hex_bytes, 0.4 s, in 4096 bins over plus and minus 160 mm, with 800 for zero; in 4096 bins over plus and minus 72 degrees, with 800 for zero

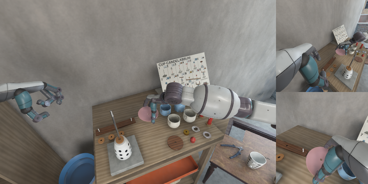R 12 570 549, -30 95 -9, -31 -1 95, 85, tips 21 -12 152, 22 131 152, 9 56 79. L -351 306 342, 41 91 -8, -20 1 -98, 29, tips 24 -24 133, 24 -92 135, 9 -54 93. Camera 652, -6 59 80, 100 10 0

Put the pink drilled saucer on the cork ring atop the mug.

9588083DD80080080069E800800800800800800800800800800800800800800800C16800800800800800800800800800
